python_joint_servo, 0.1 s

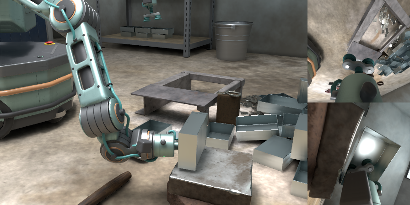R joints 70 40 -18 50 -49 70 -145, 571 -684 132, 96 -26 -1, 17 60 78, 0. L joints 130 -1 31 86 15 -39 71, 602 27 355, 7 -24 -97, 87 -45 17, 40. Torso joints 19. Camera 340 -1299 458, 19 93 -32, 98 -20 -1
right.servo_j([1.226, 0.696, -0.319, 0.879, -0.853, 1.215, -2.528])
right.gripper.move(0.000)
left.servo_j([2.269, -0.011, 0.549, 1.496, 0.263, -0.677, 1.243])
left.gripper.move(0.040)
torso.move(0.019)

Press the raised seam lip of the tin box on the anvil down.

right.servo_j([1.160, 0.698, -0.276, 0.802, -0.809, 1.205, -2.484])
left.servo_j([2.265, -0.015, 0.548, 1.490, 0.264, -0.681, 1.243])
